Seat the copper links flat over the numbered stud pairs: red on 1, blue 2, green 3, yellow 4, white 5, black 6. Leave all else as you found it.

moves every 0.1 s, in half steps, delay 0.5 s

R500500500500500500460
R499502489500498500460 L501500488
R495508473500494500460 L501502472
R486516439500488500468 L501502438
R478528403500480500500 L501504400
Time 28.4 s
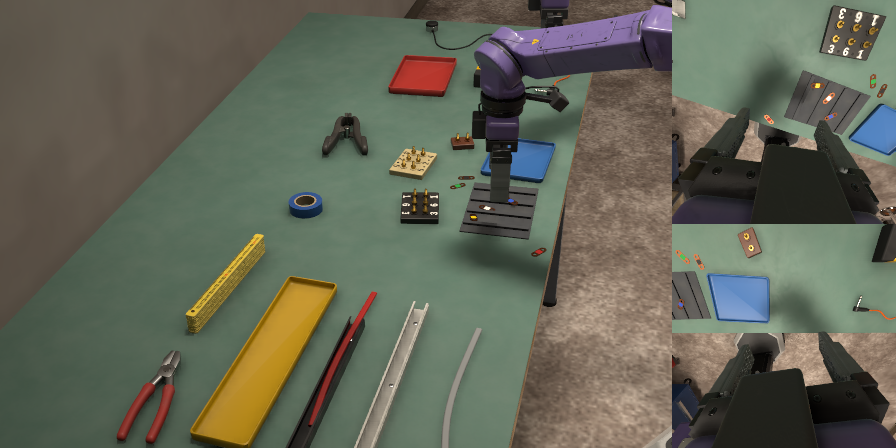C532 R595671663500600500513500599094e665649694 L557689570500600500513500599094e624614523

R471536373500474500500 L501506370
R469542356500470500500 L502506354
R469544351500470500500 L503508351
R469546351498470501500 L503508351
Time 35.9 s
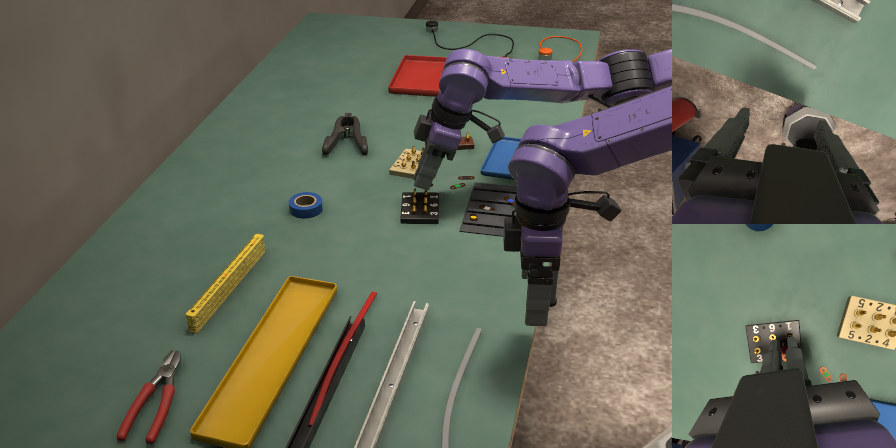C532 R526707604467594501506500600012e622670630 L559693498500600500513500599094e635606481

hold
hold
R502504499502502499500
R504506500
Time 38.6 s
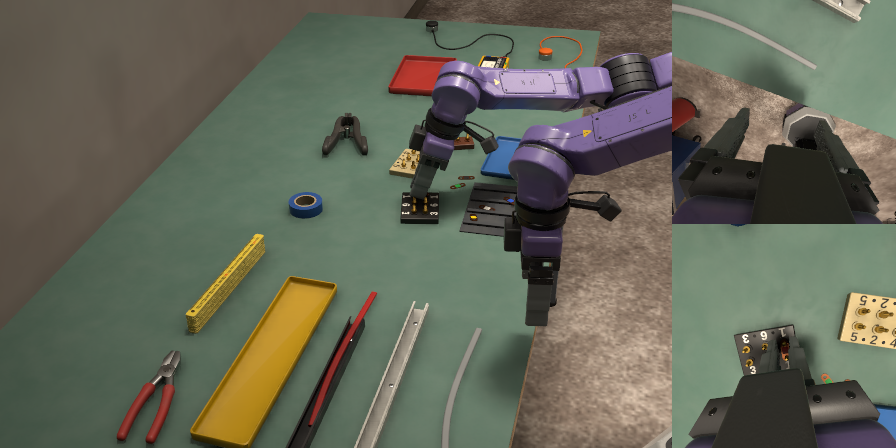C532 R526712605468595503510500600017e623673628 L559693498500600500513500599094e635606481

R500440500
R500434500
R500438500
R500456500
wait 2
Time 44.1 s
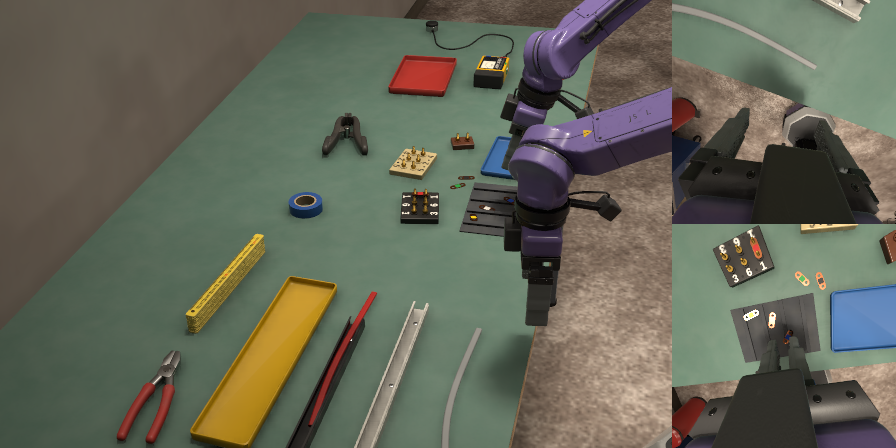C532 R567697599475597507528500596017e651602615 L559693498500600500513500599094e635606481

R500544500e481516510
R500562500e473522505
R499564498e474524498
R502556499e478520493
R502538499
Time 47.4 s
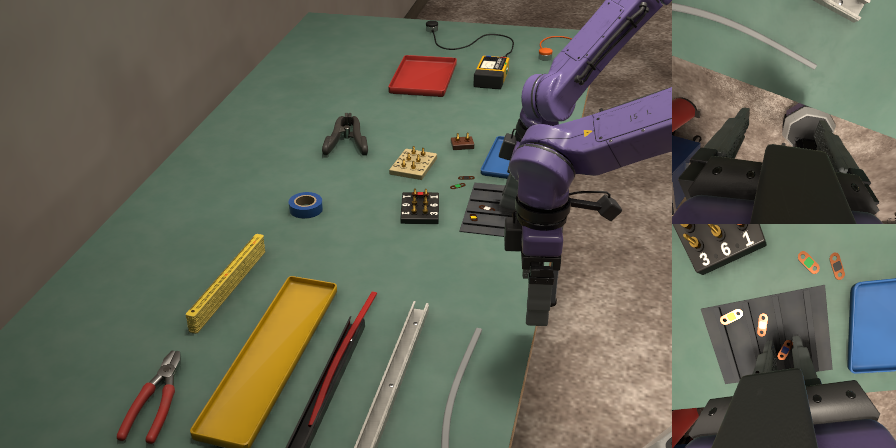C532 R567716599475597507527500596026e642610616 L559693498500600500513500599094e635606481

R500504500500500500496
hold
R500504500500500500493
hold
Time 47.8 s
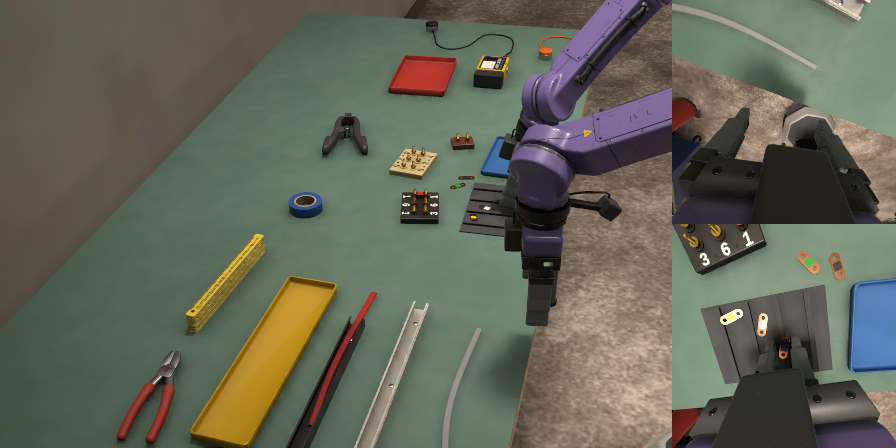C532 R567716599475597507527500596019e642610616 L559693498500600500513500599094e635606481

hold
hold
R500502500
R500498500
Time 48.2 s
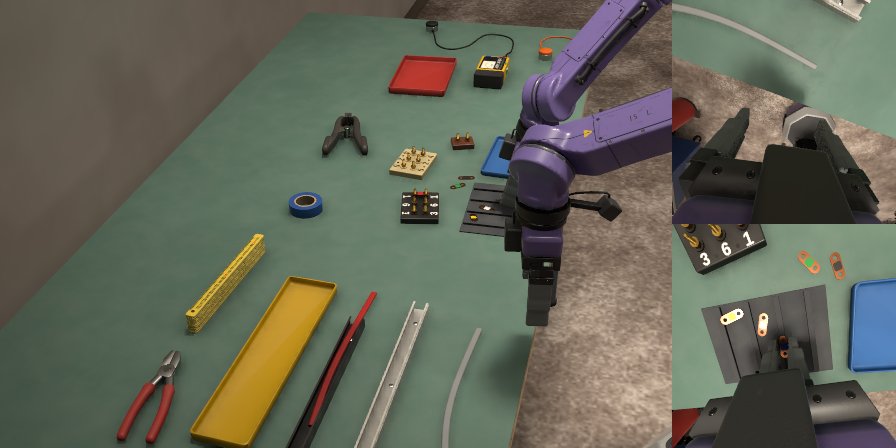C532 R567716599475597507527500596012e642609616 L559693497500600500513500599094e635606481

R500490500
R500482500
R500480500
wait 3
R500498500
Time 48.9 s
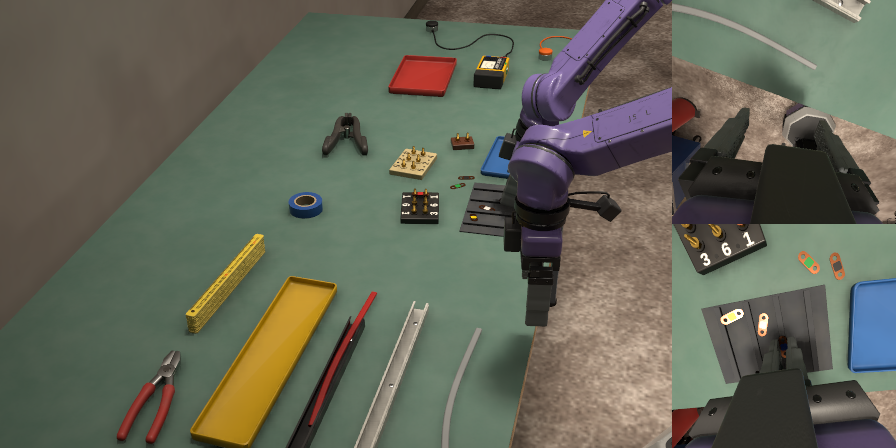C532 R567715599475597507527500596012e643609616 L559693498500600500513500599094e635606481

hold
R499496503
R491490509
R478482523500502500500
R453472548500506500500
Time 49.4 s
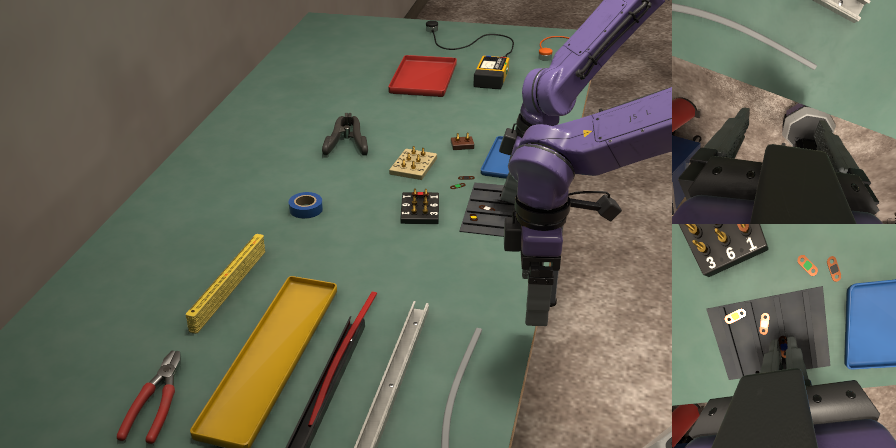C532 R567713599475597507527500596012e643608616 L559693498500600500513500599094e635606481

R429468571501508502500
R412472590501508502500
R403480599501510502500
R400488601501510502500
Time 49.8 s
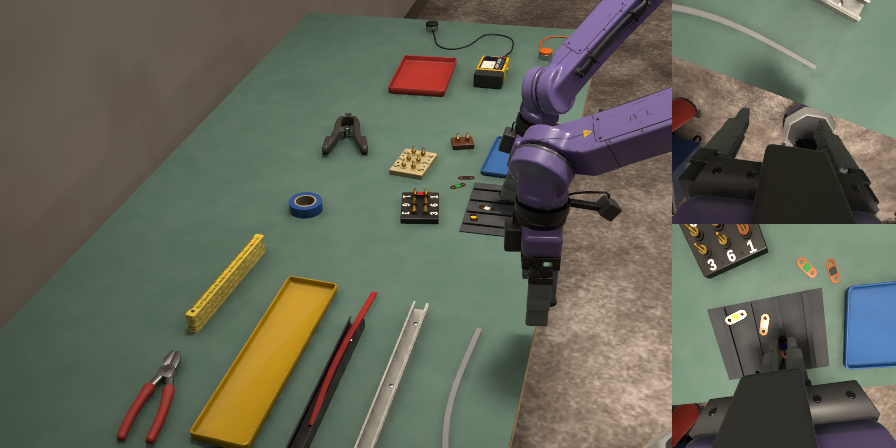C532 R566712600475597507527500596012e643608617 L559693497500600500513500599094e635606481

R398492602501510502500
R398498602502508504500
R400502598502508504500
R414506586502508504500
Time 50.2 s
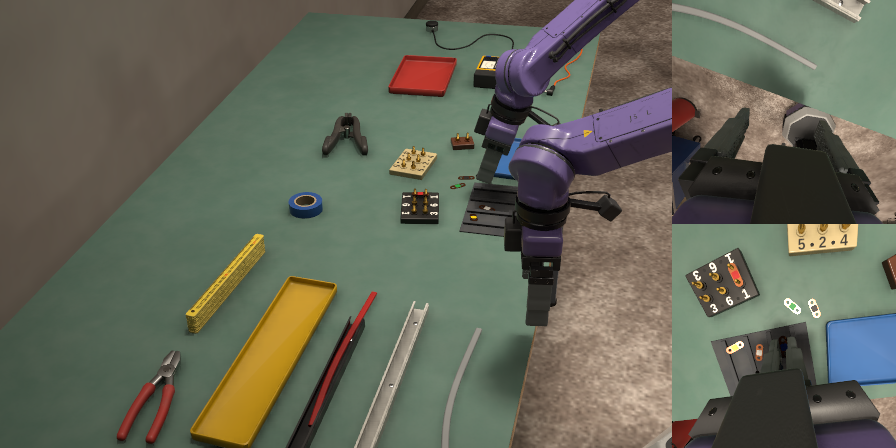C532 R553707612475597508532500595012e638613624 L559693498500600500513500599094e635606481

R431506571502508504500
R455506547501506502500
R474504527501504502500
R488502511
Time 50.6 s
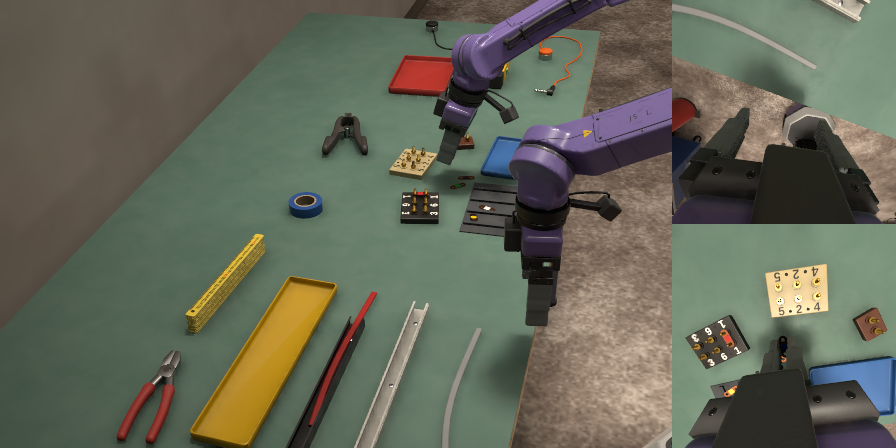C532 R537706628475596510536500593012e629626631 L559693498500600500513500599094e635606481

R494500506501502502500
R498500501
hold
hold
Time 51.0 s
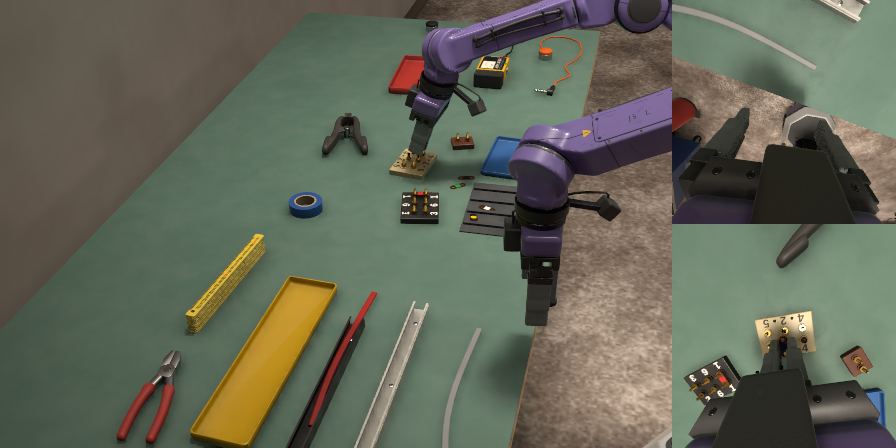C532 R528708638475596511540500592012e624640633 L559693498500600500513500599094e635606481

hold
hold
R501506497
R501514497
R502516499
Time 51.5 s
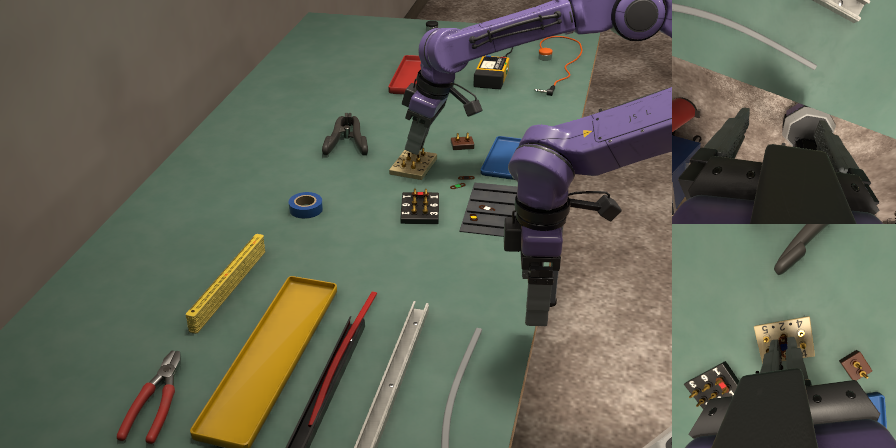C532 R527708638475596512541500591012e624641633 L559693498500600500513500599094e635606481

R500514500
R500512500
R500512500
R500512500
R500512500
R500512500
